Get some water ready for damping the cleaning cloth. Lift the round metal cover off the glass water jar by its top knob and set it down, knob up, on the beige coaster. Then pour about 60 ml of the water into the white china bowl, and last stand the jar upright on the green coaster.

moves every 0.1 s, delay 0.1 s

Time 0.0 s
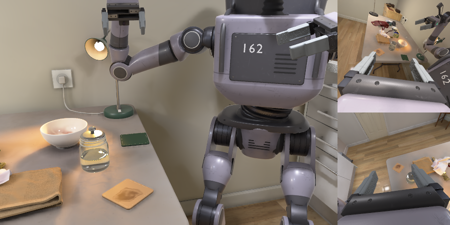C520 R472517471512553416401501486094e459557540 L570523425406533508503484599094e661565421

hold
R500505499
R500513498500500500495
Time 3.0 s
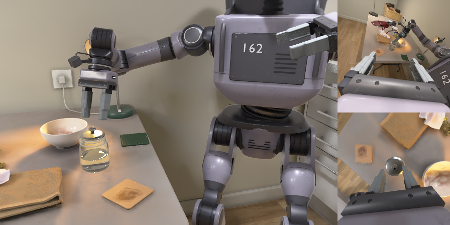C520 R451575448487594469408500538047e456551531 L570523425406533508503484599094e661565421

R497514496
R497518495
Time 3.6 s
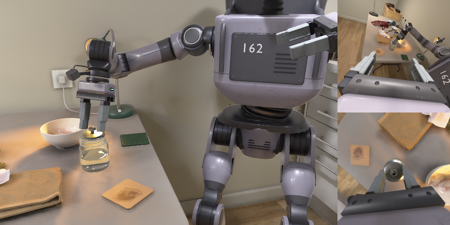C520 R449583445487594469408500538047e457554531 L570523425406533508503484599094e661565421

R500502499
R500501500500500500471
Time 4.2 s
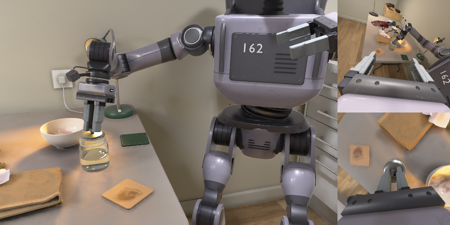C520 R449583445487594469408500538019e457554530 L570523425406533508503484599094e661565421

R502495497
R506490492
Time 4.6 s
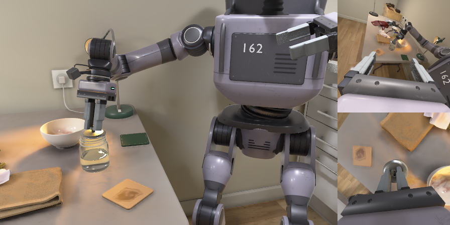C520 R451581443488594469408500538019e457555528 L570523425406533508503484599094e661565421

R527494466
R530501462499500501500
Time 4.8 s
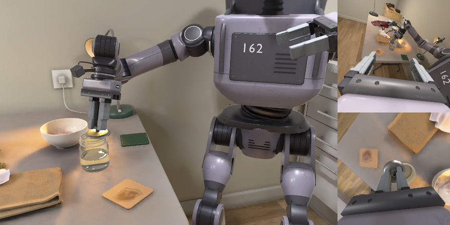C520 R456579436488594470408500538019e458557520 L570523425406533508503484599094e661565421

R531509462
R529515464
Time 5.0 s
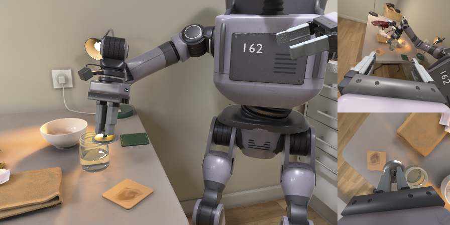C520 R463580428487594469408500538019e460560511 L570523425406533508503484599094e661565421

R527523467
R524529471
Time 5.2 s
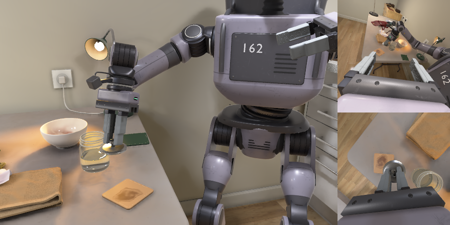C520 R469584421487594469408500538019e464562503 L570523425406533508503484599094e661565421

R519536477
R514539483
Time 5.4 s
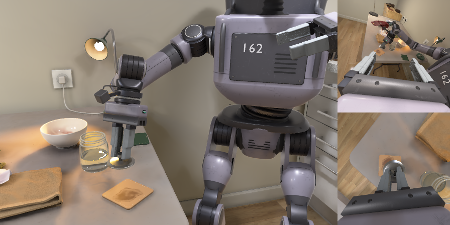C520 R474591415487594469408500538019e467565497 L570523425406533508503484599094e661565421

R508535490
R504527495
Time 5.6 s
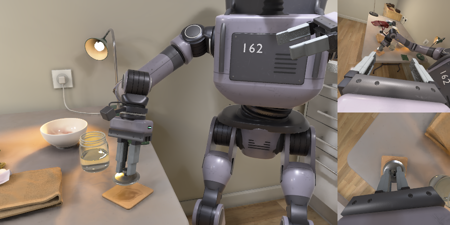C520 R477600412487594470408499538019e470568496 L570523425406533508503484599094e661565421

R501517499
R500510500
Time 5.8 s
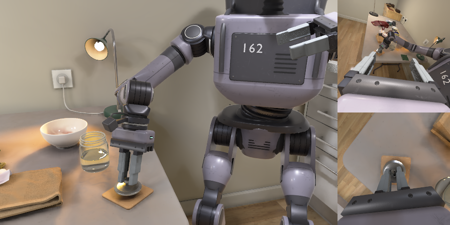C520 R478605411487594469408500538019e472571496 L570523425406533508503484599094e661565421

R500504500
R500502500
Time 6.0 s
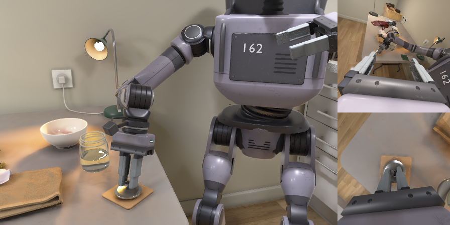C520 R478606411487594469408500538019e472571496 L570523425406533508503484599094e661565421

hold
hold
R499501501
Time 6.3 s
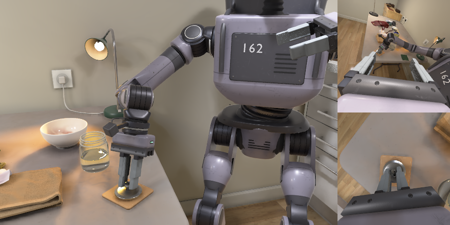C520 R478606411487594469408500538019e472571496 L570523425406533508503484599094e661565421

R498502502500500500527
hold
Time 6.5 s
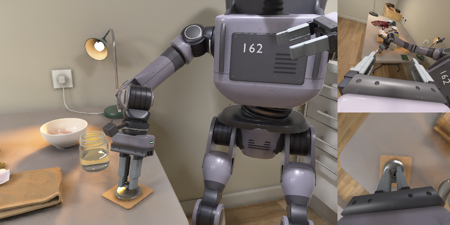C520 R477607411487594469408500538019e472571497 L570523425406533508503484599094e661565421

R499501501
R500501500
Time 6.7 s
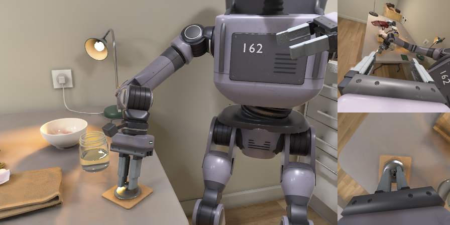C520 R477607411487594469408500538019e472572497 L570523425406533508503484599094e661565421

hold
hold
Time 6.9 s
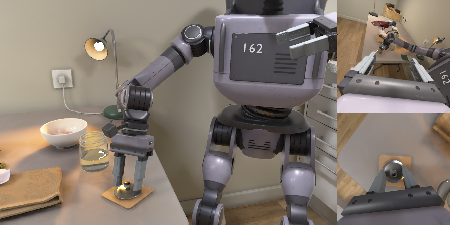C520 R477607411487594469408500538046e472572497 L570523425406533508503484599094e661565421

R500499500
R501492503
R501483507500500500521
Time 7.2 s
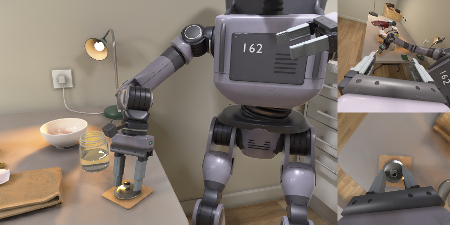C520 R477607411487594469408500538046e472572497 L570523425406533508503484599094e661565421

R500471513500501499500e494494504
R498463519501503499540
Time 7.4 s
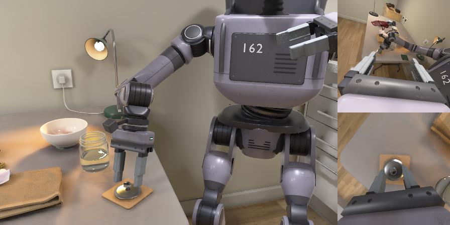C520 R477604413487594469408500538046e471571498 L570523425406533508503484599094e661565421

R492459526501506500538
R487460531502508500512e480476516
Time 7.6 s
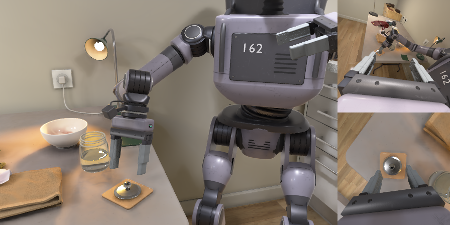C520 R477596417487594470408500540082e469569499 L570523425406533508503484599094e661565421

R480465535502509499500e474466525
R475471538502510498500e475464533
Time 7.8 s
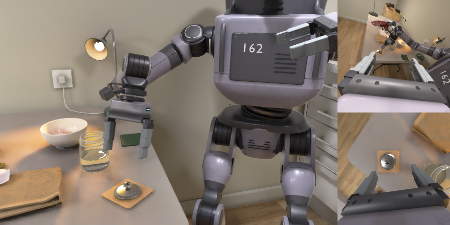C520 R474587423485595471411500545094e465564502 L570523425406533508503484599094e661565421

R470479540502510498500e480467539
R467487539502509499500
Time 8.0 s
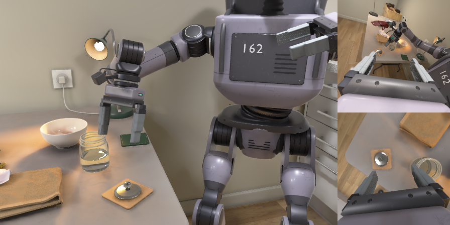C520 R469580431484595473414500552094e459556509 L570523425406533508503484599094e661566421

R466498536502508499500
R469508532502507499500
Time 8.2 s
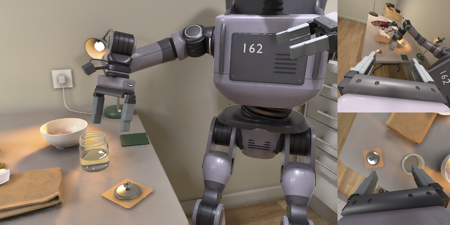C520 R462577439483595475418500558094e456550518 L570523425406533508503484599094e661565421

R478514520
R488516510501502500500
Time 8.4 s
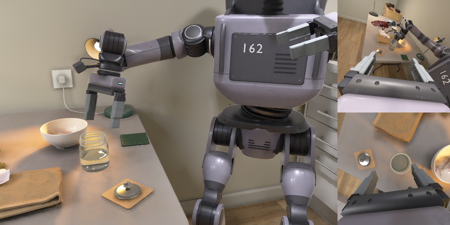C520 R455578446482596477421500562094e455546527 L570523425406533508503484599094e661566421

R496511503
R498504501500500500500
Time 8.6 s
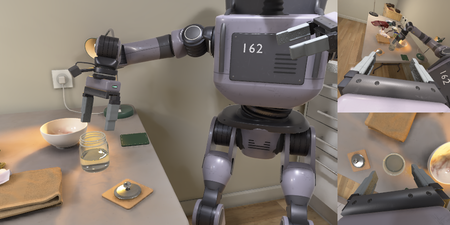C520 R452581449482596478422500563094e454545530 L570523425406533508503484599094e661565421

hold
hold
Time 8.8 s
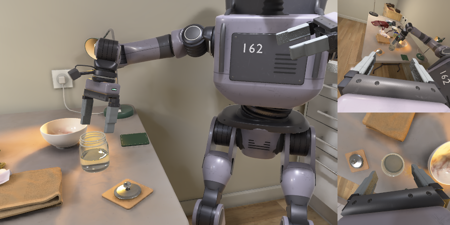C520 R451582449482596478422500563094e454545531 L570523425406533508503484599094e661565421

R500505497
R498512495
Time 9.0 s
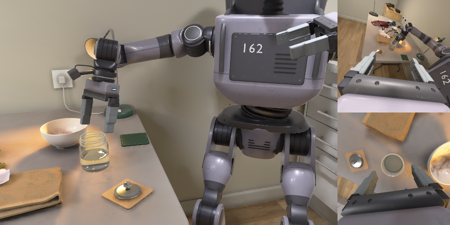C520 R451582449482596478422500563094e454545531 L570523425406533508503484599094e661565421

R496522494
R495528493
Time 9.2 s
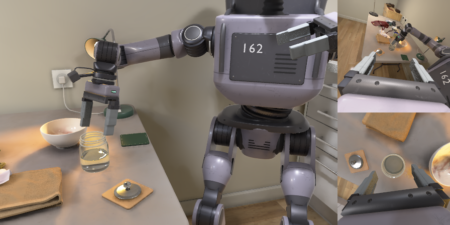C520 R451585448482596478422500563094e455546530 L570523425406533508503484599094e661565421

R495529493
R496525494
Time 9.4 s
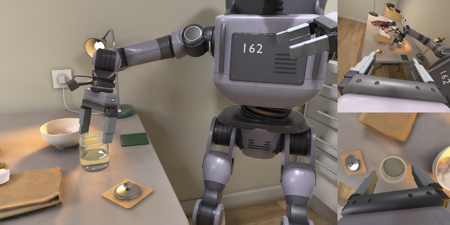C520 R450591446482596478422500563094e455548530 L570523425406533508503484599094e661565421

R497517496
R498509498500500500460
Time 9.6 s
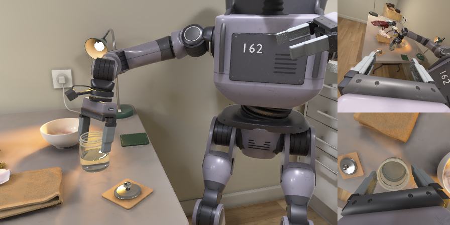C520 R449596445482596478422500563094e456550529 L570523425406533508503484599094e661565421

R499505499500500500460
R500503499500500500460
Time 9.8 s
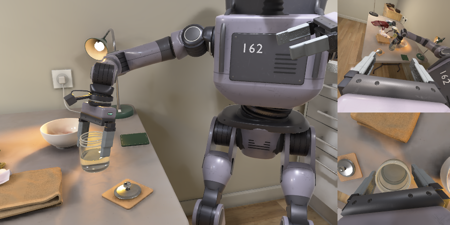C520 R448599445482596478422500563094e456551528 L570523425406533508503484599094e661565421

hold
R500500500500500500460
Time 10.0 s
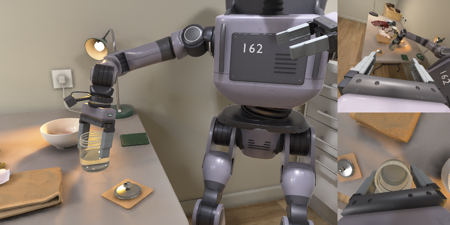C520 R448599444482596478422500563079e456551528 L570523425406533508503484599094e661565421

R500500500500500500490
R500500500500500500490
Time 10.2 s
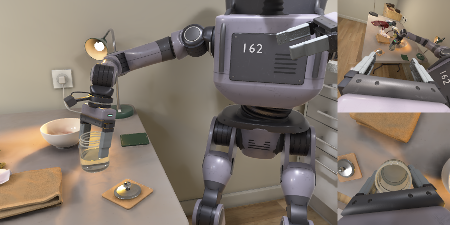C520 R448599444482596478422500563079e456551528 L570523425406533508503484599094e661565421

R500500500500500500490
hold
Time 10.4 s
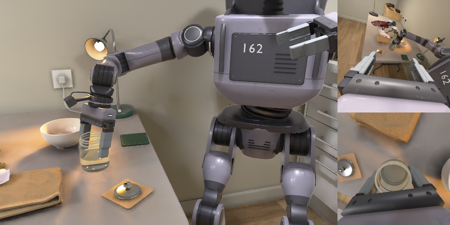C520 R448599444482596478422500563079e456551528 L570523425406533508503484599094e661565421

hold
hold
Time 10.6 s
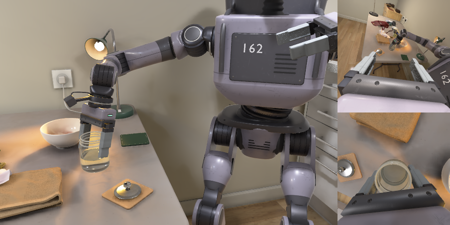C520 R448599444482596478422500563079e456551528 L570523425406533508503484599094e661565421

R500499500 L500498500
R500493500e500492500 L500492500e500493500
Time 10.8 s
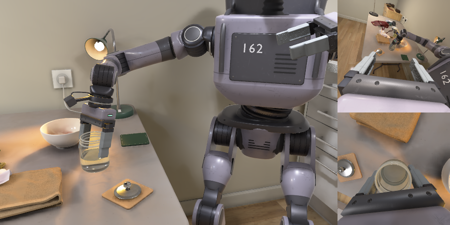C520 R448599444482596478422500563079e456551528 L570523425406533508503484599094e661565421

R500484500e500483500 L500485500e500485500
R499475500e500478500 L501478500e500478499
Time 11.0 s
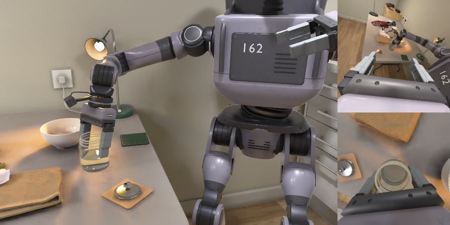C520 R448599445482596479422500563079e456550528 L570522425406533508503483599094e661564421

R500473500e500478500 L501475500e499476498
R500473500e500478500 L500476500e499476498
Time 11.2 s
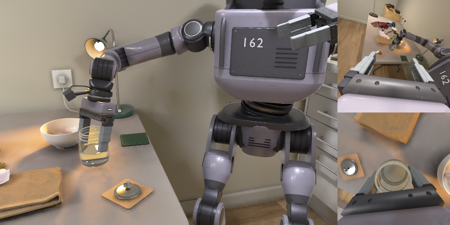C520 R448594445482596478422500563079e456546528 L570517425406533508503484599094e660559421

R501476500e500479500 L500479501e499479500
R500478500e500479500 L500480500e500480500
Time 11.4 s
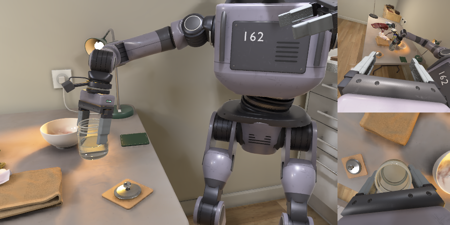C520 R448588444482596478422500563079e456541528 L570511425406533508503484599094e660554420

R500479500e500479500 L500480500e500480500
R500478500e500479500 L500480500e500480500
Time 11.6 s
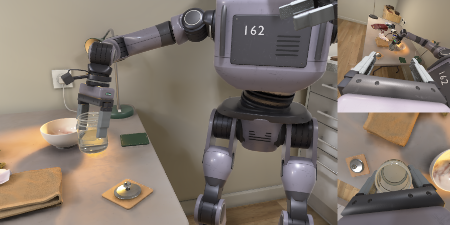C520 R448583444482596478422500563079e456537528 L570507425406533508503483599094e660550420

R500479500e500479501 L501480500e500480500
R500483500e500481501 L501484500e501483502
